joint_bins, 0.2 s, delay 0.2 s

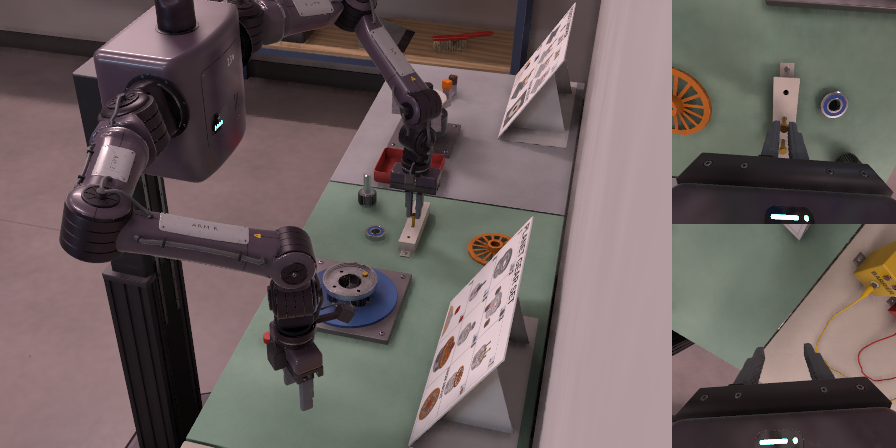R joints 105 74 -121 103 -73 0 -107, 423 -400 194, 0 0 -100, 71 -71 0, 56. L joints 83 58 -119 93 -55 -5 -147, 441 338 71, 0 0 -100, -100 1 0, 11. Torso joints 907. Base. Camera 829 -1369 1289, -26 77 -58, 95 31 -2

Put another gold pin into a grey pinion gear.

128 128 128 128 128 128 128 129 134 130 134 146 116 124 154 16 128 128 128 128
